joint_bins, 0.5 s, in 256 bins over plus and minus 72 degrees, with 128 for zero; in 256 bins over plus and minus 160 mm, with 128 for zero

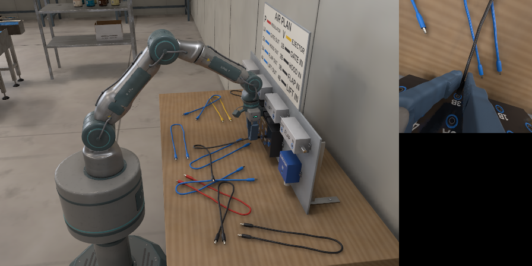R joints -12 35 87 -3 53 7, 644 114 868, 8 -3 -100, -12 99 -4, 9. Torso joints 50. Base. Camera 415 -1222 1663, 0 87 -50, 100 -1 -1

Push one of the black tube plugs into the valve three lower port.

128 128 127 128 129 128 16 128 128 128 128
